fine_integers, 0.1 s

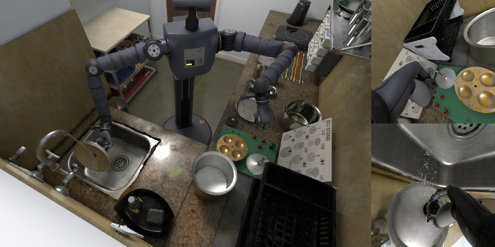R 430 -650 97, 82 -40 41, 52 24 -82, 30, tips 15 27 124, 24 70 125, 6 74 125, -10 43 56, -22 42 51. L 585 208 244, 1 0 -100, -100 -9 0, 0, tips 21 -44 80, 17 -47 124, 6 -44 75, -10 -40 66, -22 -39 60. Base. Camera 1012 -303 1028, -56 16 -81, 26 96 1
43047,-65032,9721,-4151,11963,-13742,3047,1489,2679,12400,2422,7038,12539,616,7414,12535,-1007,4300,5593,-2172,4153,5116,58525,20840,24423,23142,-21245,109,0,2139,-4400,8042,1730,-4712,12430,603,-4352,7454,-1012,-3998,6634,-2247,-3891,5985,0,0,0

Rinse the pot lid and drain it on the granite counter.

42896,-65204,9797,-5213,11870,-15159,1580,1715,5465,11408,2194,5452,12120,592,6046,12119,-1020,4326,5568,-2124,4130,5142,58511,20867,24426,23141,-21243,115,0,2134,-4402,8038,1701,-4791,12485,584,-4402,7395,-1012,-3998,6624,-2209,-3892,6016,-13,0,-1
